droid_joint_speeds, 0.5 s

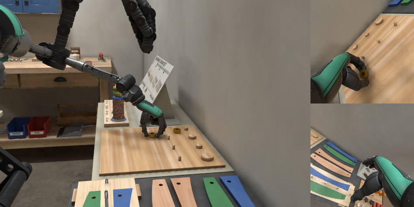R joints 108 88 -66 113 -91 91 -155, 417 -384 414, 0 0 -100, 100 0 0, 96, tips 15 -12 123, 21 106 124, 4 106 125, -13 107 122, -28 104 102. L joints 57 57 -72 92 49 -44 35, 563 266 15, 0 1 -100, -99 17 0, 28, tips 15 -23 125, 24 -65 125, 6 -67 125, -10 -40 66, -21 -39 59. Torso joints 288. Base. Camera 439 -808 445, 12 95 -27, 99 -12 1

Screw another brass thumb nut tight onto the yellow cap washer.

[0.00, 0.00, 0.00, 0.00, 0.00, 0.00, 0.00, 0.00, 0.000, 0.000, 0.000, 0.000, 0.000, 0.000, 0.000, 0.000, 0.000, 0.000, 0.000, 0.000, 0.000, 0.000, 0.000, 0.00, 0.00, 0.00, 0.00, 0.00, 0.00, 0.00, 0.89, 0.002, -0.022, -0.004, -0.002, 0.004, -0.001, 0.000, 0.014, -0.003, 0.000, 0.000, -0.010, -0.001, 0.000, -0.006, 0.000, 0.000, 0.000, 0.000]
